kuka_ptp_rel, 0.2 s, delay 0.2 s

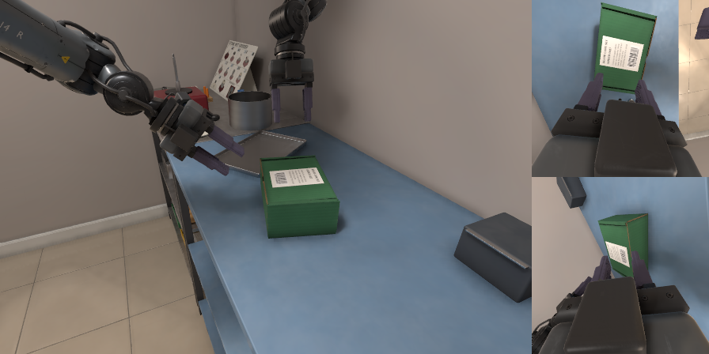R joints -44 28 -63 105 60 -2 101, 91 -113 171, 76 9 -64, -64 -7 -77, 40. L joints 42 39 -98 120 -40 -43 58, 216 35 207, 5 -37 -93, -99 -11 0, 60. Torso joints 744. Base. Camera 182 -647 425, -4 88 -48, 100 3 -2

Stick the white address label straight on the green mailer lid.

END
